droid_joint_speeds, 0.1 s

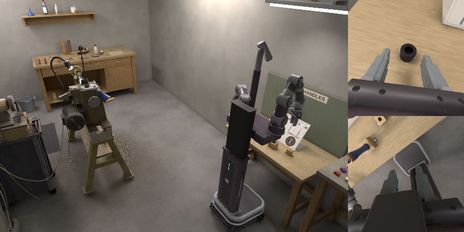R joints -10 3 20 125 0 32 35, 336 -140 430, 1 0 -100, -43 -90 0, 36. L joints 62 76 66 37 124 55 0, 369 440 65, 82 9 -56, 10 -99 0, 60. Torso joints 848. Base. Camera -1439 -1228 1524, 42 76 -49, 88 -48 0

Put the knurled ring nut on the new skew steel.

[0.00, 0.01, 0.00, -0.01, 0.00, 0.00, 0.00, 0.61, -0.20, 0.23, -0.14, -0.16, 0.21, -0.05, 0.06, 0.36, 0.000, 0.000, 0.000, 0.00]
